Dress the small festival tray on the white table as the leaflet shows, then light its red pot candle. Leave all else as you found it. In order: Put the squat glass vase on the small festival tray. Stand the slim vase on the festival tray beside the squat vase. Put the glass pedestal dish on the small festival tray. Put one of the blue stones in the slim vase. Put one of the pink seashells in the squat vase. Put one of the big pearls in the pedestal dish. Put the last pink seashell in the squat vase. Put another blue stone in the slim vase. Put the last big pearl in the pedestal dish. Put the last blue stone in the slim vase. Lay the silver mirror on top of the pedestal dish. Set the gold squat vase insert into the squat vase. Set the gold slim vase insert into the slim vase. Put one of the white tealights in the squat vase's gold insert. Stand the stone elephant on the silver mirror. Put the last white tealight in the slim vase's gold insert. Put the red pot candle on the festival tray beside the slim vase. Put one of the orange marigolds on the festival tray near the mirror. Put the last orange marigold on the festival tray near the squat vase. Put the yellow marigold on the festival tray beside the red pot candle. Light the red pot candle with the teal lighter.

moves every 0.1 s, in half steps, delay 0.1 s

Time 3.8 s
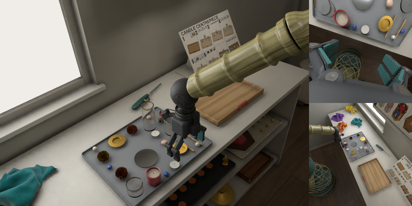C538 R515680415499600500572501569112e606554376

hold
R500496500
R500486500e500486500
R500472500e500470500
R500460498e500460500
R500452498e504458498
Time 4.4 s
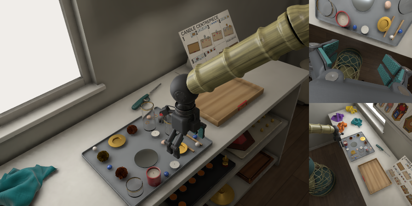C538 R515674415499600500572501569112e606549376

R500448500e506458498
R500454500e502460498
R500462500e498460500
R500462500e498460500
R500460500e500460500
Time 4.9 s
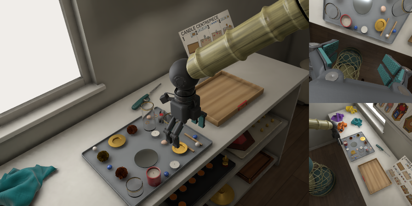C538 R515662415499600500572501569112e607537376

R500458498e500460500
R500460498e500460502
R500462500e498460502
R500462500e498460500
R500460500e500460500
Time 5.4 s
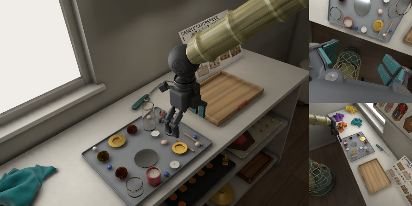C538 R515651415499600500572501569112e607526376

R500462500e498460500
R500472500e494464502
R500488500e494478502
Re498494502
hold
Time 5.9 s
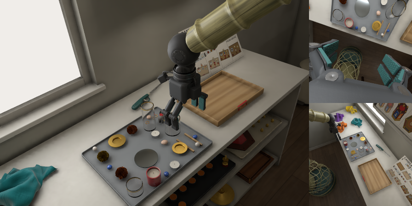C538 R515645415500600500572500569112e606519376

hold
hold
hold
B505500499
B518500496
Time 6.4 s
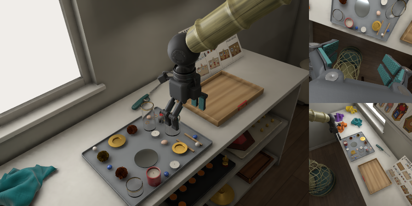C538 R515645416499600500572501569112e606519377

B533500492
B544500488
B551499486
B554499486
B551499489
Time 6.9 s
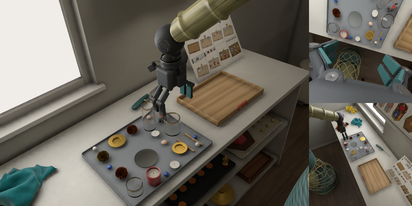C538 R504645438499600500575501566112e593519395

B543500490
B531500493
B516500496
hold
hold
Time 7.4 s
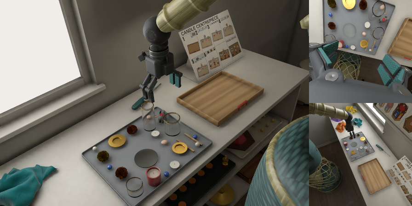C538 R497645450499600500577501564112e586519405

hold
hold
R500500500
hold
hold
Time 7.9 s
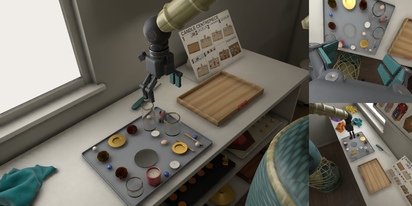C538 R497645450499600500577501564112e586519405

hold
R503512512
R505526524500498500479
R508550540
R512572554500498500500
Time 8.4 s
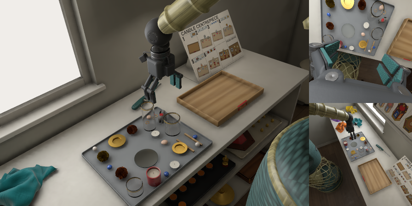C538 R498651455500600500576500565093e584521410

R513584560500498500500
R513586560500498500500
R512588558502498500500
R512590556502498500500
R510586550502498500500
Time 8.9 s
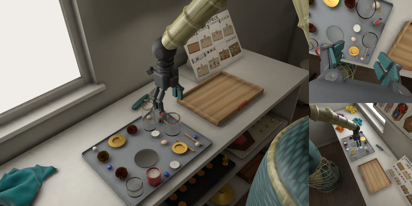C538 R502675471500600499575500566091e574532427

R510578542
R507558528
R503536512
R500514504
hold
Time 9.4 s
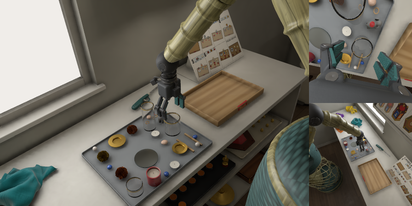C538 R504689478500600500574500567091e569540435

R500498500500498500500
hold
hold
R500512502
R500526504
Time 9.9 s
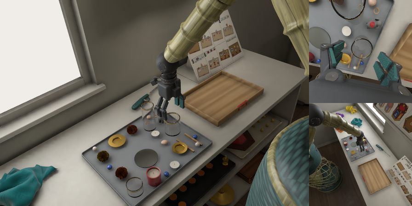C538 R504691478500600500574500567091e569540436

R500548506
R500564506e477536531
R500562504e477536529
R500548502500502502500e479526517
R500528500e484516509
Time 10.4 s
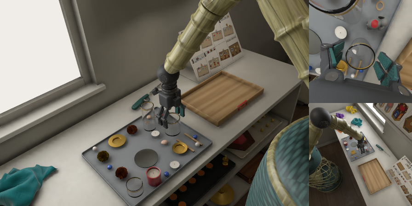C538 R504705480500600500574500567091e562549442

R500514498e492508504
R500506498e496504502
hold
hold
R500498498500500500474
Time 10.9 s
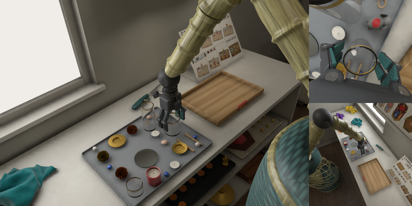C538 R504707479500600500574500567091e561550443

hold
R500500500
hold
hold
hold
R500500500500500500493
R500500500500500500504
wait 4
R502486502
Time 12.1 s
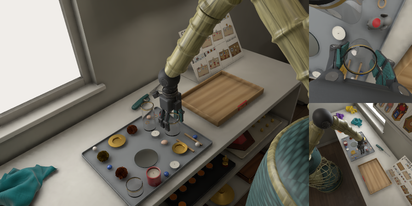C538 R504707479500600500574500567071e562550443

R508470510
R529460531
R550460554
R565470567
R569480575
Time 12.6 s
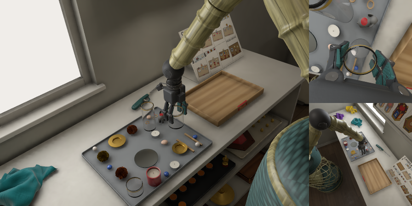C538 R514698490499600500574501567071e574545446

R571486575
R571490573
R571492573e559508533
R571494575e559512533
R571496575e557514534
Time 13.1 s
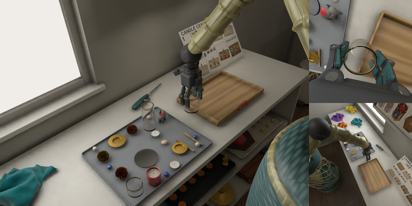C538 R532696509499600499574501567071e591547456

R571498575e555516532
R569498573e553518532
R569500575502502500500e551522530
R571502575e551524530
R571504573e549526530
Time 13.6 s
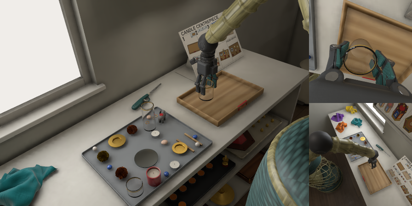C538 R554696532499600500575501566071e607553465

R569504573e547528530
R569506575e545532528
R571506575e545534528
R569508573e543536528
R565510567e537536526
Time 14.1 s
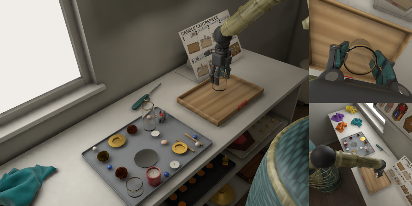C538 R572698550499600500575501566071e621562474

R557514558e529536525
R538514540e519528519
R521512523
R508504508
R500498500
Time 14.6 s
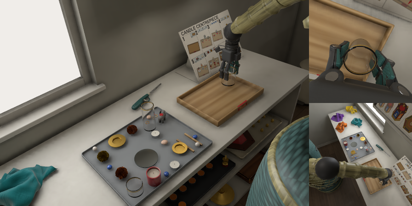C538 R583703563500600500575500566071e626569478

hold
hold
hold
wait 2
R498494496
hold
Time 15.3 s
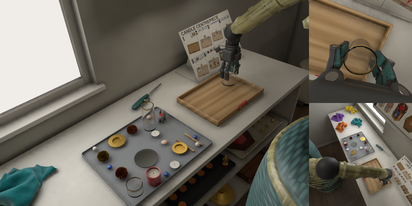C538 R583702562500600500575500566071e625569478

hold
hold
R500508500
R500518498
R500518498
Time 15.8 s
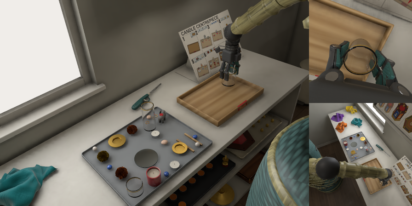C538 R583704562500600500575500566071e625570479

R500514498500502500514
R500506498500502500512
hold
hold
R500498498
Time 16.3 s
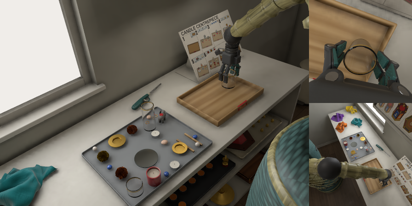C538 R583706562500600500576500565083e625571479

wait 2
R500480498
R500462498
R500444498
R496438496
R479452487
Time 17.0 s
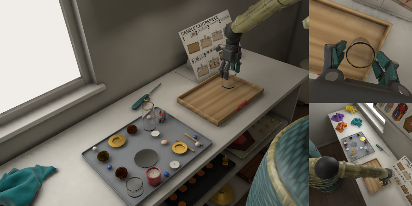C538 R583697562499600500576500565083e626565476

R461470472
R436480455500498498500e467474481
R417480441
R411480436
R411482434500500500494
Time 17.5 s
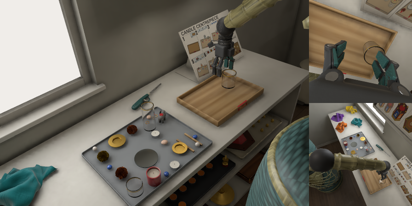C538 R568690551500600500575500566083e616557469

R411484436
R411484436
R411484436
R411486434e449482474
R409486436
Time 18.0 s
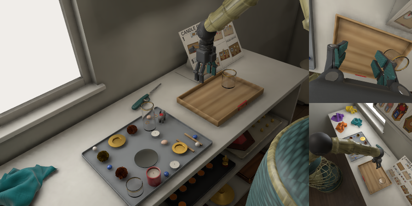C538 R543686534500600501575499566077e600550461

R411488436
R409488436
R409486436498498500500
R411488436
R411490436
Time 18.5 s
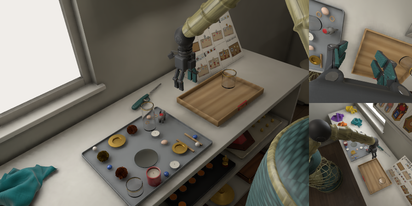C538 R515682514500600500575500567077e583546452

R411490436e447496470
R409490436e449498470
R411492436e445502468
R411494438e445504466
R415496440e447506468
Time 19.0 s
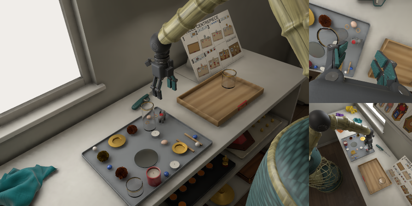C538 R491680497500600500575500567077e567546442

R424500445e451508472
R446506460e463508482
R469510475e478508491
R486506491e492504498
hold
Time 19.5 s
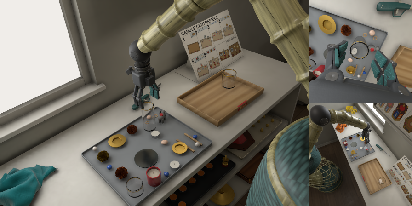C538 R478681487500600500575500567077e557548438

hold
hold
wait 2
R502500500
R502500502
hold
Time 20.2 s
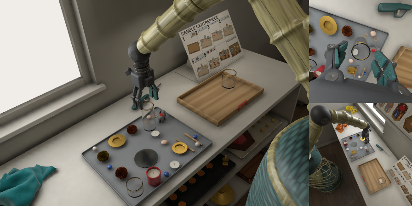C538 R478681487500600500574500567077e558548438

hold
hold
R502516500
R504534500
R502548500
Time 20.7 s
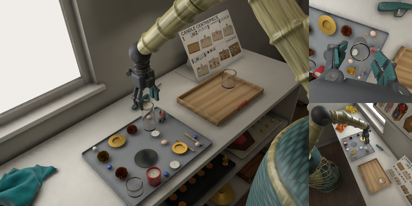C538 R478684488500600500574500567077e557550439

R500552500
R500540498
R500522498
hold
R500502500
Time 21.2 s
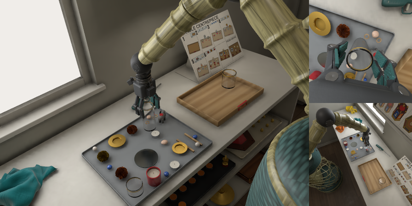C538 R478693488500600500575500567077e553554441

R500500500502498500474
hold
R500498498500500500500
hold
hold
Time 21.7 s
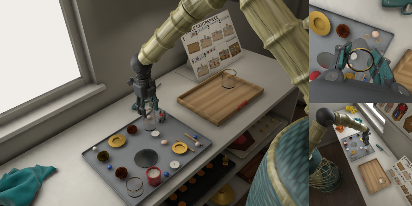C538 R478693488500600500574500567056e553554441

R500500500500500500493
R500500500500500500504
hold
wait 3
R500484500
R500462500
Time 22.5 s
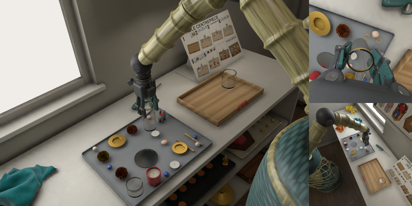C538 R478691488500600500574500567056e554553441

R504434502
R512414507
R533420529
R558440548
R575466561e569484529
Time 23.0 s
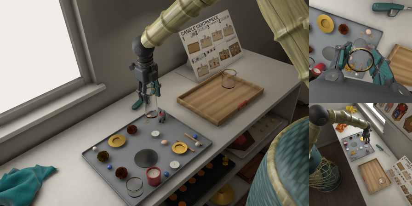C538 R486674494500600500574500567056e565544439

R581482565
R583492565500502500500
R581498565
R581504567
R581508567
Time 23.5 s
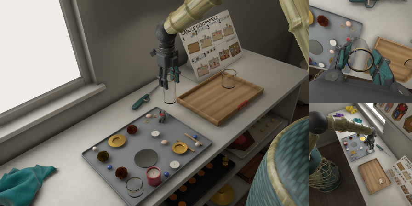C538 R510673514500600500575500567056e582544448

R581512567
R581514565
R581516563e552516538
R581518563e554520538
R581520565
